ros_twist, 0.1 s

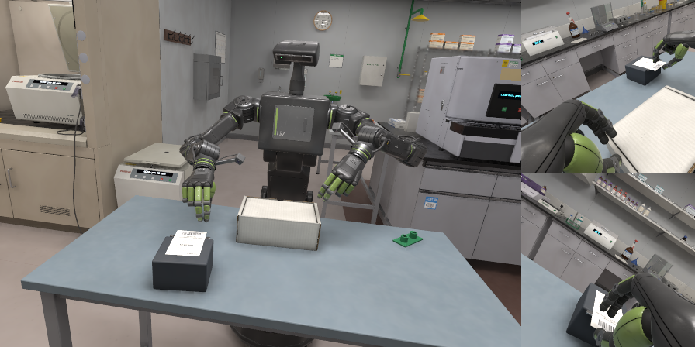R 723 -189 961, 46 15 -88, 88 6 47, 22, tips 15 28 125, 23 65 125, 6 65 125, -10 40 66, -21 39 60. L 566 123 1000, -4 -42 -91, -96 26 -8, 22, tips 15 -29 124, 23 -66 125, 6 -65 125, -10 -41 65, -22 -39 59. Base. Camera 1467 27 1342, -94 -10 -31, -13 99 7

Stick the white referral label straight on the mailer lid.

right_twist: {linear: {x: 0.032, y: -0.060, z: -0.035}, angular: {x: -0.19, y: -0.43, z: 0.01}}
right_gripper: {position: 0.022}
right_thumb: {thumb_x: 0.000, thumb_y: 0.000, thumb_z: 0.000}
right_index: {index_x: 0.000, index_y: 0.000, index_z: 0.000}
right_middle: {middle_x: 0.000, middle_y: 0.000, middle_z: 0.000}
right_ring: {ring_x: 0.000, ring_y: 0.000, ring_z: 0.000}
right_little: {little_x: 0.000, little_y: 0.000, little_z: 0.000}
left_twist: {linear: {x: 0.025, y: 0.069, z: 0.006}, angular: {x: -0.30, y: -0.07, z: -0.11}}
left_gripper: {position: 0.024}
left_thumb: {thumb_x: 0.000, thumb_y: 0.000, thumb_z: 0.000}
left_index: {index_x: 0.000, index_y: 0.000, index_z: 0.000}
left_middle: {middle_x: 0.000, middle_y: 0.000, middle_z: 0.000}
left_ring: {ring_x: 0.000, ring_y: 0.000, ring_z: 0.000}
left_little: {little_x: 0.000, little_y: 0.000, little_z: 0.000}
cmd_vel: {linear: {x: 0.000, y: 0.000}, angular: {z: 0.00}}
